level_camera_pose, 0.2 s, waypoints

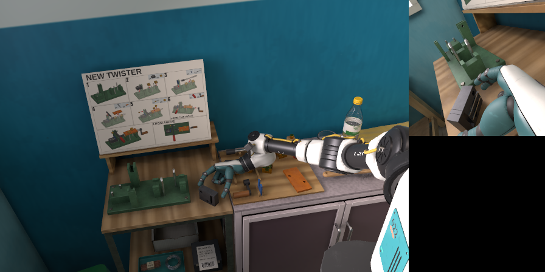R -31 870 872, -52 50 -69, -80 0 61, 83, tips 15 -2 124, 24 96 125, 6 96 125, -10 41 66, -21 39 59. Base. Camera 911, -4 59 81, 100 7 0
R492718468448550431420500561083t500500500i500500500m500500500r500500500l500500500 B500500500

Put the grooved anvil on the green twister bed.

R490720465447550431421500561083m500501500l500500499
